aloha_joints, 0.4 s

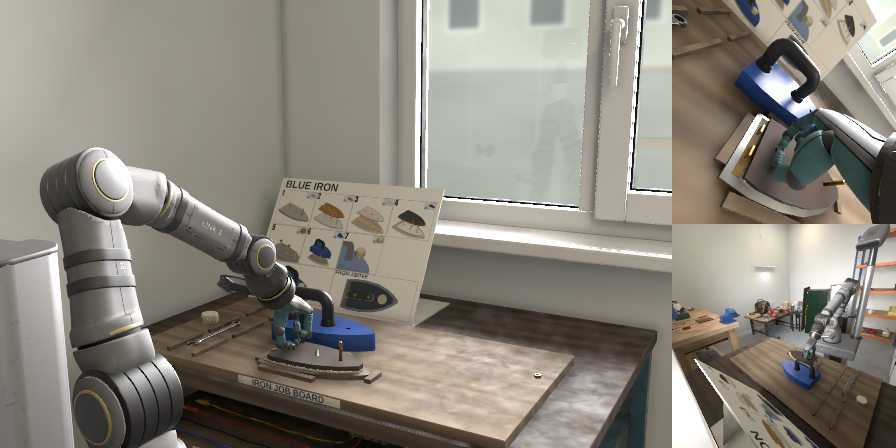R joints -80 20 -84 122 21 22 4, 483 4 40, -1 1 -100, 95 -30 -1, 1, tips 16 28 89, 17 46 91, 5 37 53. Torso joints 422. Base. Camera -578 -574 498, 89 42 -19, 42 -91 -1
[-1.404, 0.347, -1.459, 2.129, 0.362, 0.382, 0.073, 0.02, 0.016, 0.028, 0.089, 0.017, 0.046, 0.091, 0.005, 0.037, 0.053, 0.422, 0.000, 0.000, 0.000]

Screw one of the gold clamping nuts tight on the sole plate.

[-1.396, 0.925, -1.553, 1.933, 0.499, 0.832, 0.801, 0.00, 0.015, 0.036, 0.086, 0.017, 0.037, 0.086, 0.005, 0.037, 0.053, 0.421, 0.000, 0.000, 0.000]
